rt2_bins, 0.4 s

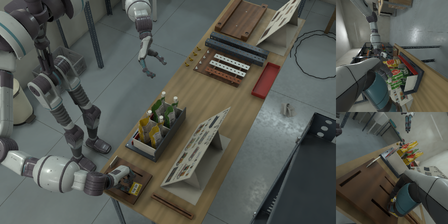R 715 -346 22, 34 6 -94, -1 100 6, 3, tips 21 41 153, 24 75 155, 9 55 93. L 535 234 204, 82 -6 -58, 8 100 0, 89, tips 21 -3 153, 30 -113 154, 6 -113 154. Base. Camera 1216 -812 1499, -30 51 -81, 87 50 -1

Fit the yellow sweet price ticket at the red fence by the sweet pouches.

0 143 129 128 128 129 127 247 129 128 128 128 128 128 128 128 128 128 128 128 128 128 128 63 128 128 128 128 128 128 128 128 128 128 128 128
